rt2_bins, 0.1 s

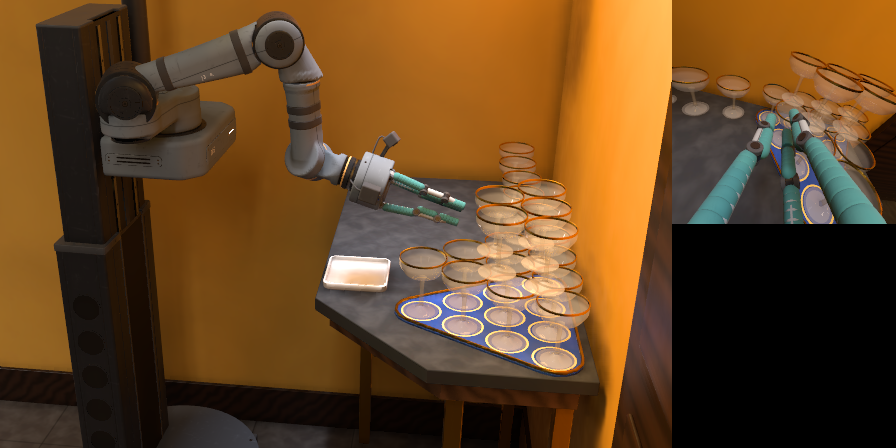R 645 -67 158, 96 -2 -28, 23 -51 83, 25. Base. Camera 672 -1604 801, -15 90 -40, 99 17 1

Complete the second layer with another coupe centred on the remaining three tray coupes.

0 131 146 121 128 128 132 205 128 128 128
